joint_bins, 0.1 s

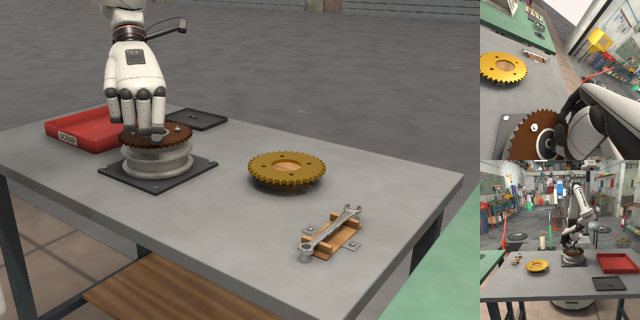R joints -11 18 100 -60 107 105, 530 -24 80, 0 1 -100, -51 -86 -1, 0, tips 24 51 154, 26 81 156, 9 62 96, -14 58 86, -30 57 77. Torso joints 409. Base. Camera 18 -751 409, 66 64 -39, 69 -73 -1

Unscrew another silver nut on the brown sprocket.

126 114 146 125 98 113 0 128 128 128 128 128 128 128 128 128 128 128 128 128 128 128 128 128 128 128
